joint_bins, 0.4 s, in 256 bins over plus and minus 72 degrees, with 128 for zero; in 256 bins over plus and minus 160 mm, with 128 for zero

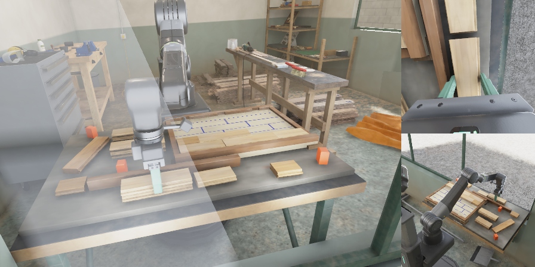R joints 8 65 40 0 75 81, 747 -167 841, 0 0 -100, 100 2 0, 55. Torso joints 400. Base. Camera 1297 -157 1226, -88 18 -43, 22 97 -5

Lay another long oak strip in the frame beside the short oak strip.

121 115 143 128 127 109 105 128 128 128 128
